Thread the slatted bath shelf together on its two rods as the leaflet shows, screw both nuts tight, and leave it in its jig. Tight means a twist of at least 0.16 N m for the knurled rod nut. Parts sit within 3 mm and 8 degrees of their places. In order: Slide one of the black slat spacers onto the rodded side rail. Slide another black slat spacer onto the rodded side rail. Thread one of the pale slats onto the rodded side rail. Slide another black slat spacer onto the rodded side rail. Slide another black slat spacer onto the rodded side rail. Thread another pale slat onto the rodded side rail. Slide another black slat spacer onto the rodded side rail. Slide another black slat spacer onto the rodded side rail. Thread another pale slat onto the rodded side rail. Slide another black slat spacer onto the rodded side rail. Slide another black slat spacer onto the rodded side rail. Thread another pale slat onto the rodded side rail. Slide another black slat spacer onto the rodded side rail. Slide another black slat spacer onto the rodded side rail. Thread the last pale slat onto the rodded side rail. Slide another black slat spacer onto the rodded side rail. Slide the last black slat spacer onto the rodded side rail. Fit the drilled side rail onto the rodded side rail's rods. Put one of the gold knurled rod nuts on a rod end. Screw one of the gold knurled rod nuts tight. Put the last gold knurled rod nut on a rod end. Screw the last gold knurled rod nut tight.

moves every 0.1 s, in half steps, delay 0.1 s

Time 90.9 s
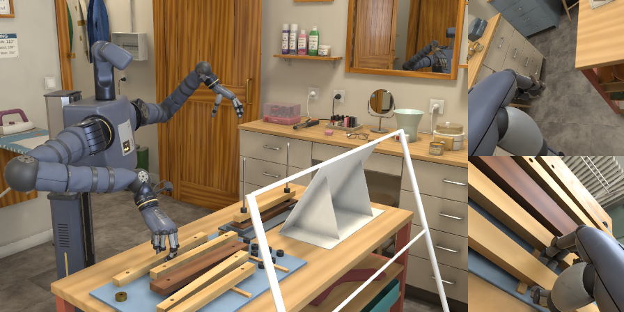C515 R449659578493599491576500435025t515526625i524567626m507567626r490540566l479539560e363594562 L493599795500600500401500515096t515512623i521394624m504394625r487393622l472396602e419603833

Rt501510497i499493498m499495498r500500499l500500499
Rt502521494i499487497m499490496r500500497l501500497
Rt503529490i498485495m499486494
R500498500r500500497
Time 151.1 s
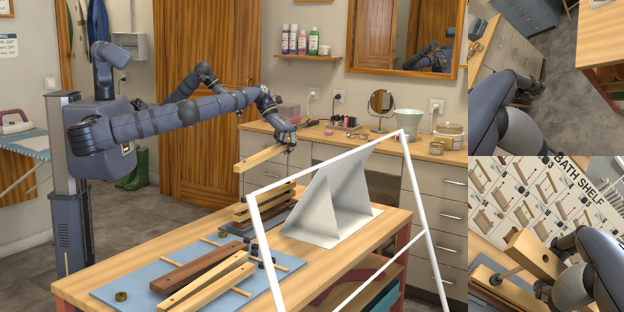C515 R545612687497600495579499438012t515534622i523561624m505559623r490543555l478542551e461573659 L492599796500600500401500515096t515512623i521394624m504394625r487393622l472396602e419604833

R503518499r500500501
R502518501t500503499
hold
hold
hold
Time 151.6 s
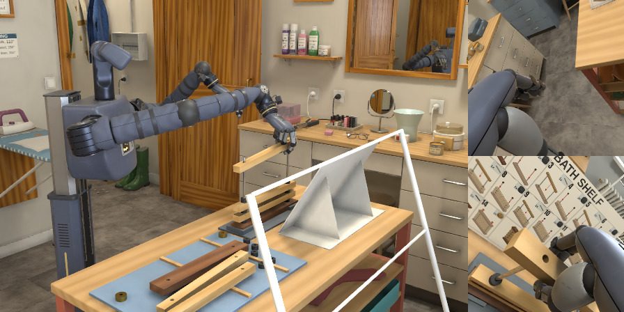C515 R545612688497600494579499438011t515534622i523561624m505559623r490542555l478542551e461573659 L492599796500600500401500515096t515512623i521394624m504394625r487393622l472396602e419604833

R503508499t500503500
R505498499r499501502
R506494497
R504494498
Rr500500499
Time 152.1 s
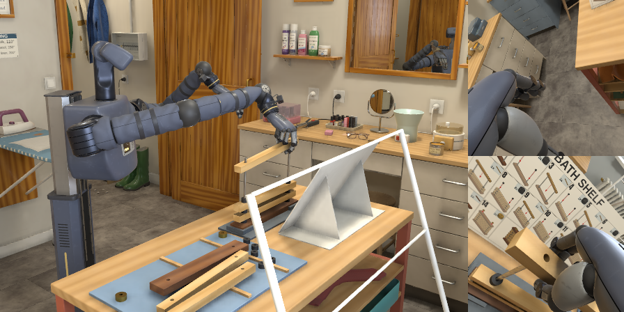C515 R546611687496600496579500438010t515535622i523561624m505559623r489543557l478542551e461572660 L493599795500600500401500515096t515512623i521394624m504394625r487393622l472396602e419604833

hold
R498508499t500501499
R499516497
R501514498
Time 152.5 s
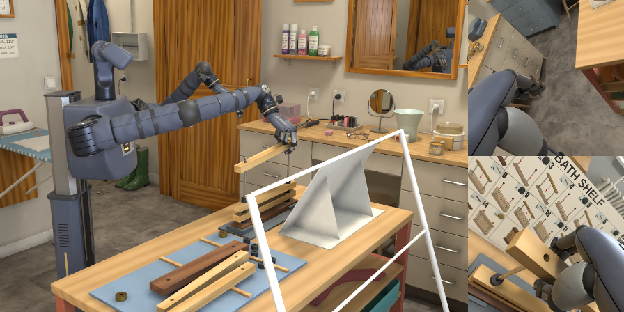C515 R546611687497600495579500439010t515535622i523562624m505559623r490543555l478542551e461573659 L493599796500600500401500515096t515512623i521394624m504394625r487393622l472396602e419603833

R501514498
hold
hold
R503506499t501501500
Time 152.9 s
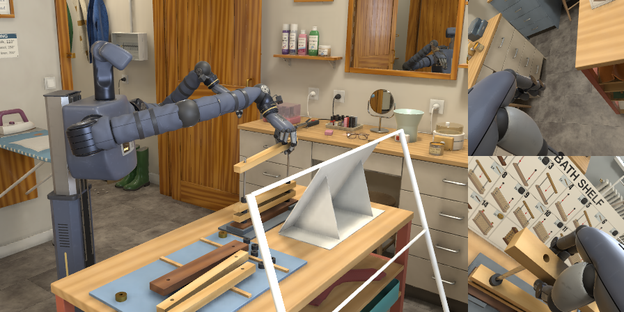C515 R546611687497600495579499439011t515535622i523562624m505559623r490543555l478542551e461573659 L493599796500600500401500515096t515512623i521394624m504394625r487393622l472396602e419604833

R500500500
R503496499
R504494498
Rt500501499
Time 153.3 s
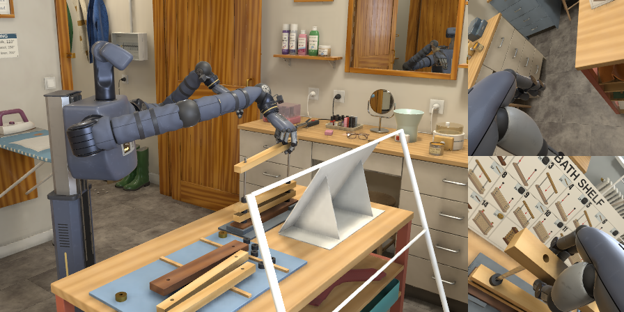C515 R546611687496600496579501438011t516534622i523562624m505559623r490543556l478542551e461573660 L493599795500600500401500515096t515512623i521394624m504394625r487393622l472396602e419604833

hold
R499508497
R499516497
R499516497t499502500
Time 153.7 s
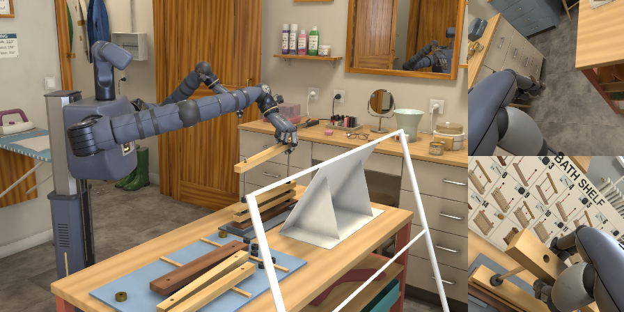C515 R546611687497600496579500438012t516534621i523562624m505559623r490543555l478542551e461573659 L493599796500600500401500515096t515512623i521394624m504394625r487393622l472396602e419603833

R500514500
hold
hold
R502504501
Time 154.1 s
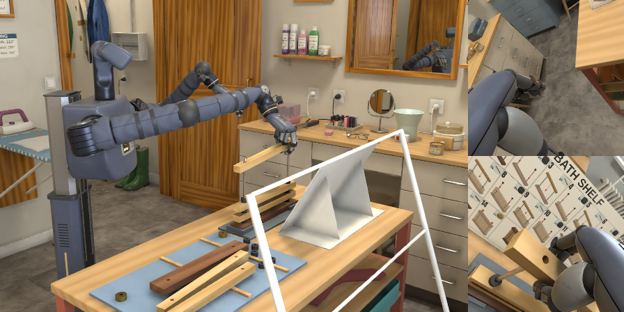C515 R546612687497600495579500438012t516533622i523562624m505559623r490543555l478542551e461573659 L493599796500600500401500515096t515512623i521394624m504394625r487393622l472396602e419604833

R501498503t499504499
R502494501
R501492498t500504499
hold
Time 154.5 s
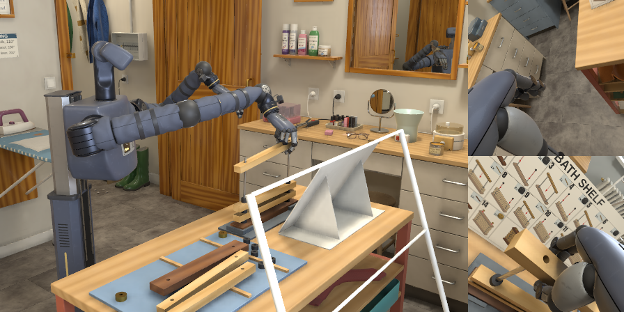C515 R546611687496600496579501438010t515535622i523562624m505559623r490543556l478542551e461573660 L493599795500600500401500515096t515512623i521394624m504394625r487393622l472396602e419604833

R499498497
R500508500
R500516500
R498516499
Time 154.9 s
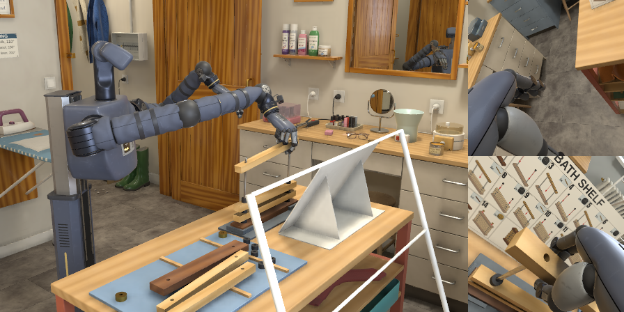C515 R546611687497600496579500438010t515535622i523562624m505559623r490543555l478542551e461573659 L493599795500600500401500515096t515512623i521394624m504394625r487393622l472396602e419603833

hold
hold
R504514498t501501499
hold
